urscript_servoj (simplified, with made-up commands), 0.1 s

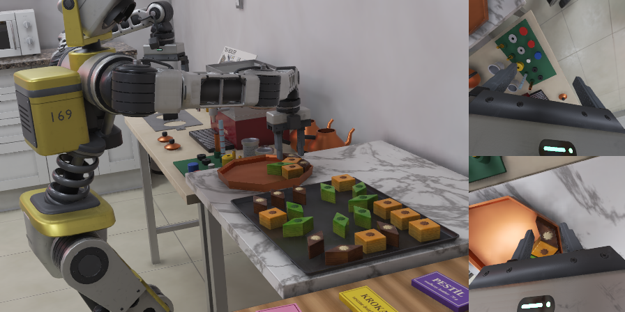R joints 81 1 -89 48 -97 85 -31, 551 -5 36, 0 0 -100, 98 -19 0, 52. L joints 112 74 -91 122 -74 103 -94, 340 301 221, 0 0 -100, -59 81 0, 110. Torso joints 365. Base. Camera -363 -1350 528, 46 84 -29, 86 -50 -7
right: servoj([1.4194, 0.0100, -1.5585, 0.8460, -1.6955, 1.4759, -0.5404])
right: rq_move(134)
left: servoj([1.9590, 1.2862, -1.5967, 2.1270, -1.2904, 1.8022, -1.6368])
left: rq_move(0)
set_torso([0.365])
set_base([0.000, 0.000, 0.0000])

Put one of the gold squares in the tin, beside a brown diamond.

right: servoj([1.4326, 0.0172, -1.5530, 0.8602, -1.6897, 1.4897, -0.5349])
set_base([0.000, 0.000, -0.0003])
